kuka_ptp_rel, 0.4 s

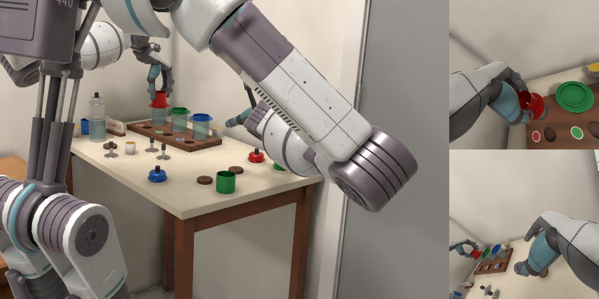R joints 26 51 -48 122 -10 -29 132, 584 -60 170, 32 87 -38, 94 -34 1, 41, tips 21 16 154, 22 100 155, 8 55 93. L joints 54 39 -27 72 41 -63 9, 857 442 135, 0 0 -100, -100 0 0, 46, tips 22 -23 153, 34 -89 154, 9 -89 154. Torso joints 542. Base. Camera -803 -813 581, 82 48 -30, 51 -86 4

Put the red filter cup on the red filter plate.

R: GRIP(41.6)
L: PTP_REL {A1 -0.05, A2 0.02, A3 0.07, A4 0.05, A5 -0.33, A6 -0.01, A7 0.51}
L: GRIP(45.1)
L: SET_thumb({thumb_x -0.8, thumb_y 12.3, thumb_z 1.6})
L: SET_index({index_x 0.5, index_y -6.0, index_z 1.0})
L: SET_middle({middle_x 0.0, middle_y -4.9, middle_z 1.8})
